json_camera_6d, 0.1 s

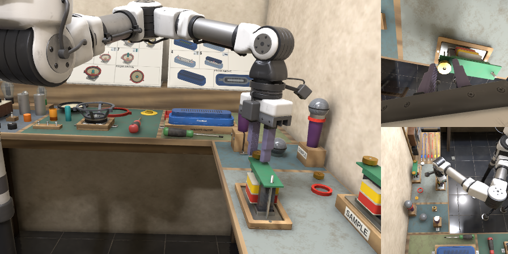R 146 55 648, -5 96 28, 44 27 -85, 33. Base. Camera 329, 5 -96 -29
{"arm": {"position": [0.146, 0.055, 0.648], "rotation": [0.896, -0.080, 0.437, 0.442, 0.275, -0.854], "gripper": 0.033}, "base": [0.000, 0.000, 0.000]}

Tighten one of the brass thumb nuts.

{"arm": {"position": [0.145, 0.054, 0.648], "rotation": [0.555, -0.208, 0.806, 0.830, 0.200, -0.520], "gripper": 0.033}, "base": [0.000, 0.000, 0.000]}
